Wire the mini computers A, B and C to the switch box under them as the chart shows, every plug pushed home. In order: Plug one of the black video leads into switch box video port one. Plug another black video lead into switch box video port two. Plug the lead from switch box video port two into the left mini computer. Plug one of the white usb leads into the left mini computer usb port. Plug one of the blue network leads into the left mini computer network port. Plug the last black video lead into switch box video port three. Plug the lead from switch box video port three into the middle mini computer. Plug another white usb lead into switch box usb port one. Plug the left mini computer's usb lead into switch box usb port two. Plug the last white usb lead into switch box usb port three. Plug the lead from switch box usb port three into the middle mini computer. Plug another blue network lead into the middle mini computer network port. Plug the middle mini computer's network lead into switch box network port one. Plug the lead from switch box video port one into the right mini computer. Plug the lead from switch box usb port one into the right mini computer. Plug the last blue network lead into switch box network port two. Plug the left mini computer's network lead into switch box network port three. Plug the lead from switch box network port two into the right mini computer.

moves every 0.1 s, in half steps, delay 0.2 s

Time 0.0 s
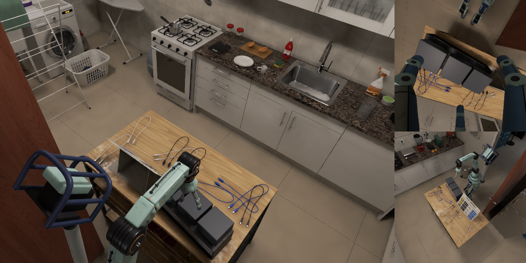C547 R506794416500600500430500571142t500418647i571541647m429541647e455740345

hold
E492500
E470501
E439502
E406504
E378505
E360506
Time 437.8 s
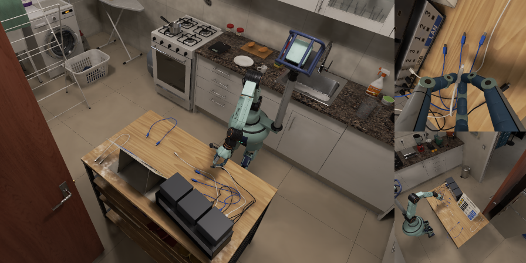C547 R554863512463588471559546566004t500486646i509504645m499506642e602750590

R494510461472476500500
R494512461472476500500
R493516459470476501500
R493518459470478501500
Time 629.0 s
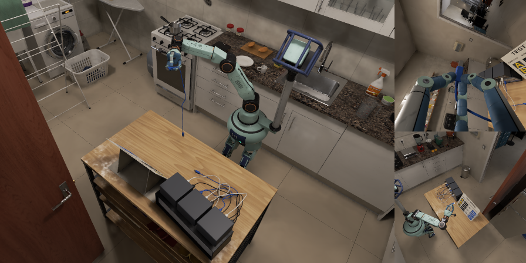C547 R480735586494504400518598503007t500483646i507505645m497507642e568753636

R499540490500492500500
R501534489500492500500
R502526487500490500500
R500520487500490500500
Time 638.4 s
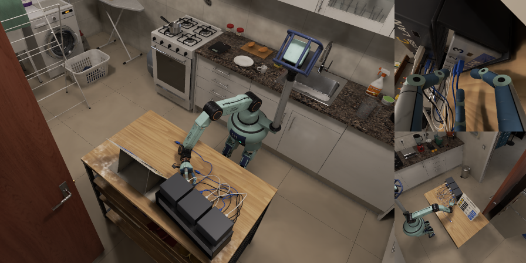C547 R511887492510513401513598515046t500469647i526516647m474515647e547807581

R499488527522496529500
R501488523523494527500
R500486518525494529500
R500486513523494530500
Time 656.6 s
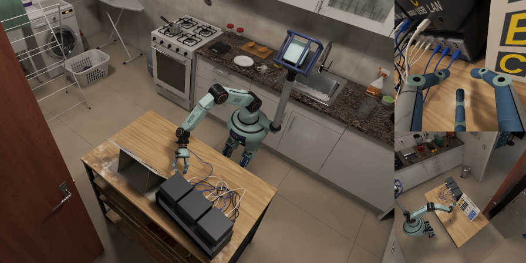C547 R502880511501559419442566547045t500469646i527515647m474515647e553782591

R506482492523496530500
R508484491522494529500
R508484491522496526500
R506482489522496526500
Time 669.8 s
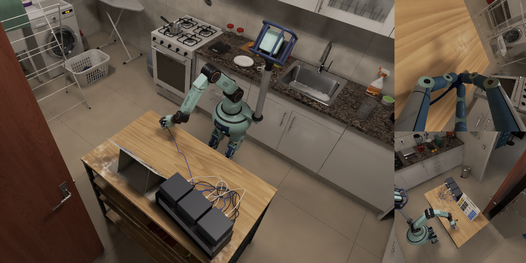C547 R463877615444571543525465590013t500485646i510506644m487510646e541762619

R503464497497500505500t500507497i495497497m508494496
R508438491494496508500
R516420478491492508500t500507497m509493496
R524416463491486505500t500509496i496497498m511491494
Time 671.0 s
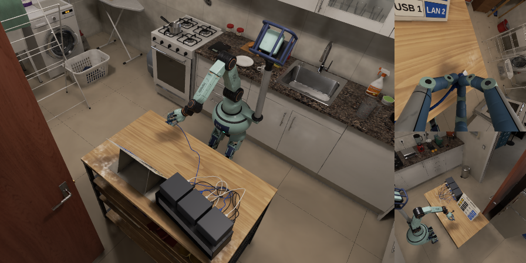C547 R478846590434574516494474596006t500488645i504502641m488510646e565745630

R543494415503464492500t500511494m513487491
R543498415503464492500t500512494i497499499m513486491
R543502412503464492500t500513493i496498498m514485489
R541504412503464492500
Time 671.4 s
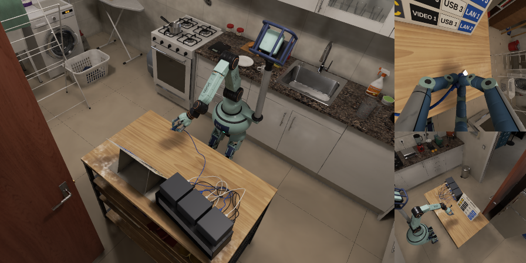C547 R488844572437578501467472590006t500487645i504502641m488510646e568744629

R539506411503464495500
R539510408503464495500i497499499m514485490
R538514409503464495500
R537516408502466496500
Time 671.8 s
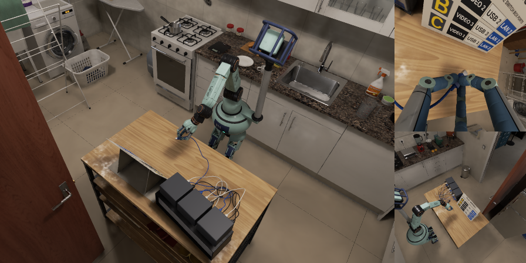C547 R497844552443581487443472577006t500487645i504502641m488510646e569746624

R534518408500466497500t499512494i498500500m513485490
R531522407500468497500
R528526407502470499500
R523528407500472500500t499511494i500501501m512485491
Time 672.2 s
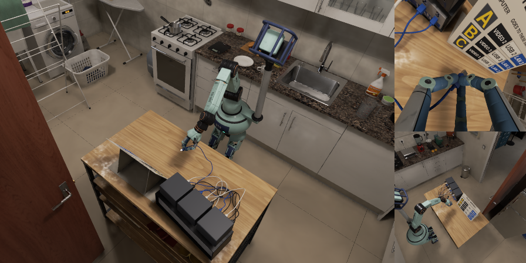C547 R506848532451583476424472559006t500487645i504502641m488509646e567751615

R515530408497474500500t499511494i501501501m511485491
R505532411496480501500t499510494i502501501
R495534420495486504500t499510494i502501501m510486491
R488532437494492502500t499510495m510486492
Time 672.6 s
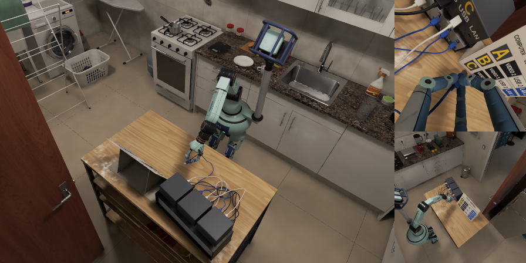C547 R511854511458584466413473542007t500487645i504503642m487509646e565760603

R482526458t499513493i499499499m512485490
R482516476t499514492i496498498m514484489
R491508489498500501500t499513493i498499499m512485490
Rt499511494i502501501m510487492
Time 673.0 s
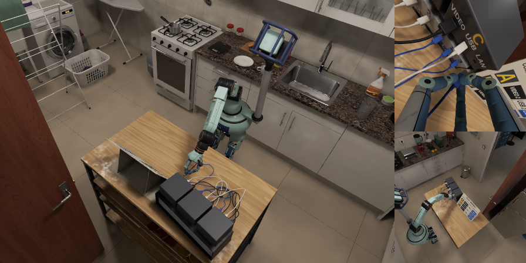C547 R509861496459583462411473537008t500487645i506503643m487509646e562770594

R501500502498500501500t499511494m510486492
R498498501t499511494
Rt499511494i500500501
Rt499512494i499499500m511486491
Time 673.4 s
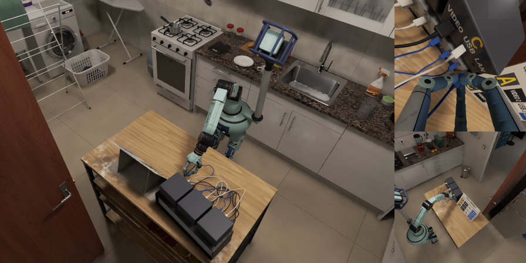C547 R508862495459582461411473537008t500487645i506503643m487509646e562771593

R499500498498500501500t499512494i498499499
R496500493491500508500t499512494i499499499
R494498487486500512500t499511494m510486492
R493498485489498509500
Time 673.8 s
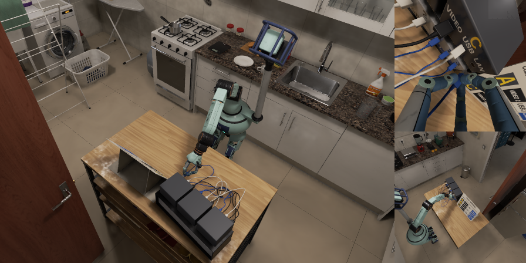C547 R508861495458582460411472537009t500487645i507504644m487509646e562771593

R491500489
R491502492
R492500494
R495498494
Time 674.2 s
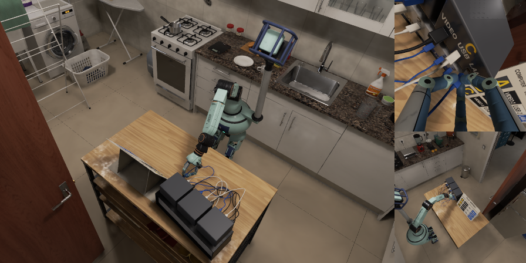C547 R506861492453576455413469538008t500487645i507504643m487509646e562772592

R496498495
hold
hold
R499502498
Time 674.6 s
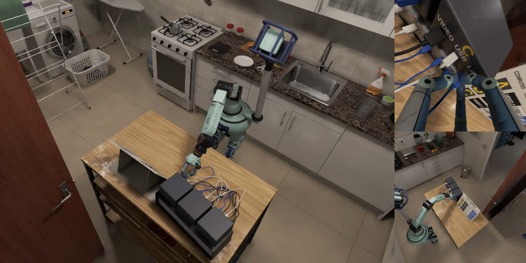C547 R505861491453576455413469538008t500487645i507504643m487509646e561773591

R497502500
R495504497
R491506492t499513493i498498499m512485490
R488506489t499515492i496497498m514484489
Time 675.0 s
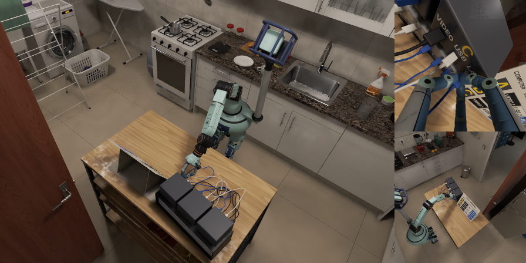C547 R505861491453576455413469538008t500487645i507504643m487509646e561773591

R487506488t499517491i493495496m517483487
R485506486t499517490
R483508486t499517491m518484487
Rt499516491i495496497m518485487
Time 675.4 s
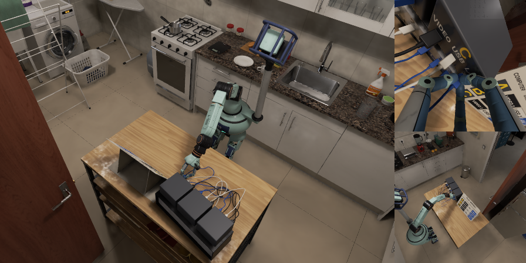C547 R503861490453576454413469538008t500486645i506503642m487507645e560774590

Rt500515492i490495493m521490488
R488508489
hold
R491510492t500517492m520488487
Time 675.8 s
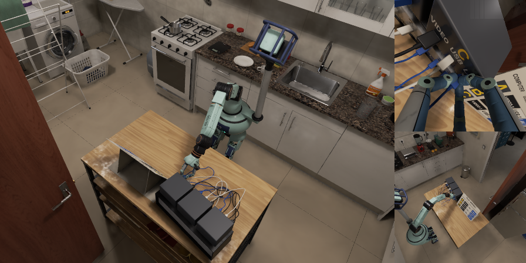C547 R503861489454576455413469538007t500485645i504501641m486506645e560775590

R495510497i494497497
R497512500
R496512498
R495512497t500515492i495497498m518487488
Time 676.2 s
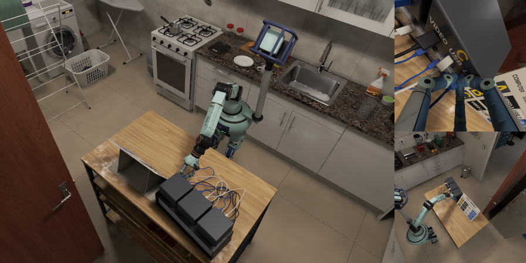C547 R502861489453576454413469538005t500486646i502500639m487507645e560775590

Rt500514492i496498498m517487489
Ri497498499m516487489
Rt500513493i498499500m515487490
hold
R493512495t500514492i497499499m516486488
R492514494
R488514492
R487514490t500516491i496498499m517485487
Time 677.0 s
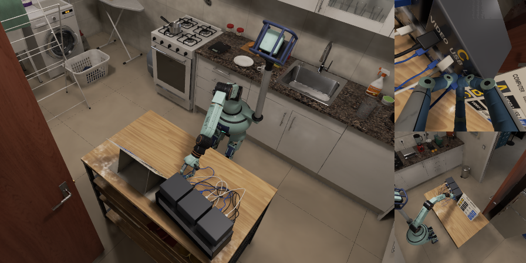C547 R503861489453576454413469538005t500486646i502501639m487507645e560775590

R485514489t500517491i492496495m521488486
Rt500518490i490495494m523488485
Rt500519489
Rm524487484
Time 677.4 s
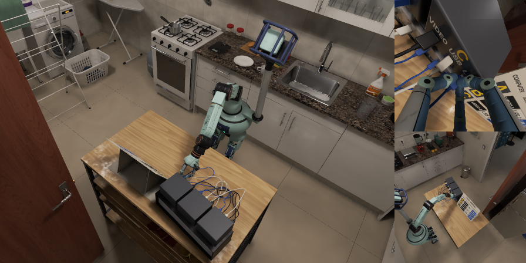C547 R502861488453576454413469538004t500486645i501500638m486507645e560776590

Rt500519490m524487485
hold
R492512494
R495508497
R497504500t500518490i492496495m522487485
R498502501
R497502500t500517491i493496496m521487486
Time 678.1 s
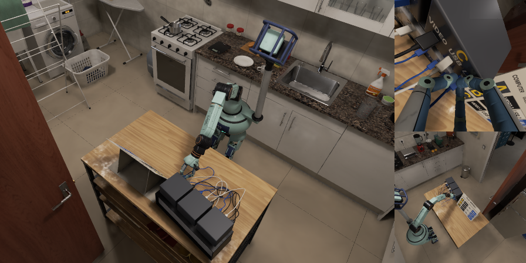C547 R502861488453576454413469538004t500486645i500500638m487507645e560776590

Ri494497497m520487487
Rt500516491i495497497
Rt500515492m519487487
Rt500514492i496497498m518488488
R497502500i497498498
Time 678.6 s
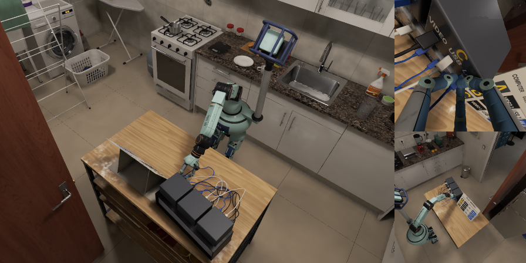C547 R502861489454576454413470538004t500486645i500500638m487508645e560775590

R496500498t500514493m517488489
R495500497
R492502494
R491502492
R488502489i498499500
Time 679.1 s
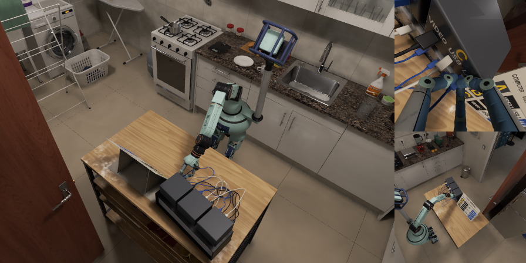C547 R502861489454576455413469538004t500486646i500500638m487508645e560775590

R485504489
R485506489
R487508488m518491490
hold
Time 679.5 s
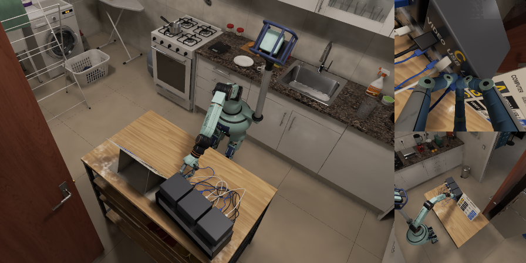C547 R502860488454576455413470538005t500486646i499499637m486507645e559776590

Rt500513493i500501501m517491490
Ri501501502
R489508491t500510495i501501501m512493493
R495504497t500503498m504498498
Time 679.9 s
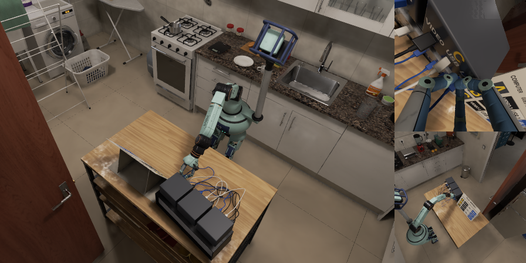C547 R501860488454576455413469538006t500486646i497498636m487507645e559776589

R500500500t500499500i501501500m499500500
R501500502t500497500i503502501m497501500
R503500503m498501500
R505498506
